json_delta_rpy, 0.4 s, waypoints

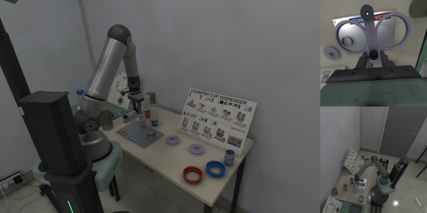R 463 -76 158, 0 0 -100, 54 84 0, 38. Base. Camera -568 -453 700, 88 19 -44, 19 -98 -5

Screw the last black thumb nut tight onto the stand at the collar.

{"arm": {"position": {"x": -0.1, "y": 0.0, "z": -0.1}, "rotation": {"roll": 0.2, "pitch": 0.0, "yaw": 1.7}}, "base": {"forward": 0.0, "left": -0.1, "turn_left": 0.0}}
